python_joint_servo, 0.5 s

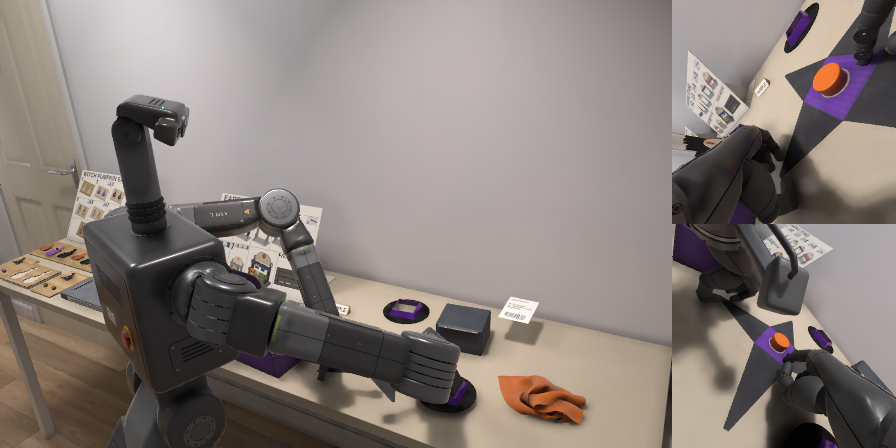R joints 67 47 -102 86 115 -22 -54, 471 -151 -1, 7 14 -99, 41 90 15, 0, tips 33 78 95, 29 110 122, 6 40 64, -10 37 59, -22 38 55. L joints 92 -21 -141 84 91 -82 143, 345 19 -2, -21 26 -94, -70 -72 -4, 12, tips 17 -28 106, 17 -67 108, 7 -44 74, -10 -40 66, -22 -39 60. Torso joints 345. Base. Camera -287 -956 867, 55 75 -38, 79 -61 -7
right.servo_j([1.176, 0.814, -1.778, 1.500, 2.015, -0.382, -0.936])
right.gripper.move(0.000)
right.move_thumb(0.033, 0.078, 0.095)
right.move_index(0.029, 0.110, 0.122)
right.move_middle(0.006, 0.040, 0.064)
right.move_ring(-0.010, 0.037, 0.059)
right.move_little(-0.022, 0.038, 0.055)
left.servo_j([1.599, -0.358, -2.469, 1.465, 1.589, -1.424, 2.504])
left.gripper.move(0.012)
left.move_thumb(0.017, -0.028, 0.106)
left.move_index(0.017, -0.067, 0.108)
left.move_middle(0.007, -0.044, 0.074)
left.move_ring(-0.010, -0.040, 0.066)
left.move_little(-0.022, -0.039, 0.060)
torso.move(0.345)
base.move(0.000, 0.000, 0.000)

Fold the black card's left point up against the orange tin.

right.servo_j([1.190, 0.801, -1.810, 1.491, 1.990, -0.381, -0.905])
right.move_thumb(0.032, 0.079, 0.095)
right.move_index(0.029, 0.102, 0.124)
right.move_little(-0.022, 0.038, 0.054)
left.servo_j([1.591, -0.361, -2.476, 1.457, 1.590, -1.426, 2.506])
left.gripper.move(0.006)
left.move_thumb(0.018, -0.033, 0.106)
left.move_index(0.017, -0.063, 0.108)
left.move_middle(0.007, -0.043, 0.073)
left.move_little(-0.021, -0.039, 0.060)
